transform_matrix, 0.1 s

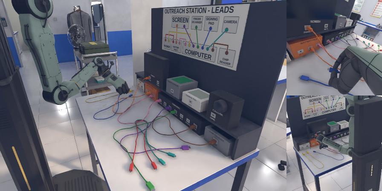R 488 156 70, 33 16 -93, 44 -90 0, 1, tips 22 41 129, 24 68 131, 8 53 81, -13 49 72. Camera 172 -937 566, 35 84 -42, 92 -39 -1
matrix: 0.834 0.442 0.330 0.488 0.410 -0.897 0.163 0.156 0.368 -0.001 -0.930 0.070; gripper: 0.001; thumb: 0.022 0.041 0.129; index: 0.024 0.068 0.131; middle: 0.008 0.053 0.081; ring: -0.013 0.049 0.072

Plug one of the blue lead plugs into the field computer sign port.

matrix: 0.883 0.362 0.299 0.477 0.342 -0.932 0.119 0.112 0.322 -0.003 -0.947 0.080; gripper: 0.000; thumb: 0.026 0.064 0.115; index: 0.030 0.045 0.116; middle: 0.008 0.053 0.078; ring: -0.013 0.050 0.070
